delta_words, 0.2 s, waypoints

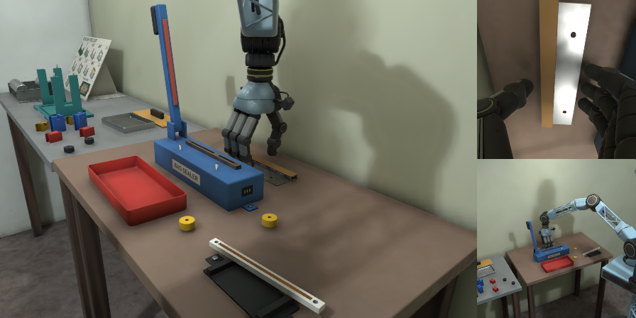R 51 314 864, 0 100 0, -79 0 -61, 72, tips 0 -48 176, 30 48 178, 0 48 178, -30 48 178. Camera 355, 0 36 93, 100 -1 0

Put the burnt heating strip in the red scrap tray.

R up 42 near 1 close 2t500500500i500498500m500498500r500499500
